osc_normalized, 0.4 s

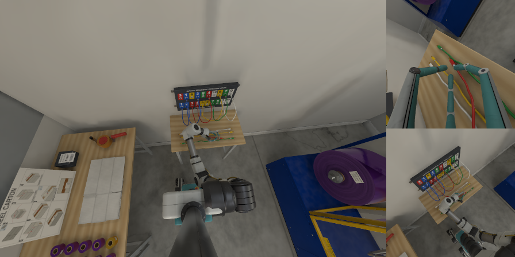R 488 -257 54, 3 -73 -68, -4 68 -73, 20, tips 0 -17 200, 14 8 200, -14 8 199. Base. Camera 44 -8 1137, 44 -4 -89, -9 -100 0

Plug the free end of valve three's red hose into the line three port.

[-0.001, 0.012, -0.003, -0.002, -0.005, 0.001, 0.77, 0.000, 0.000, 0.000, 0.000, 0.000, 0.000, 0.000, 0.000, 0.000, 0.000, 0.000, 0.000]
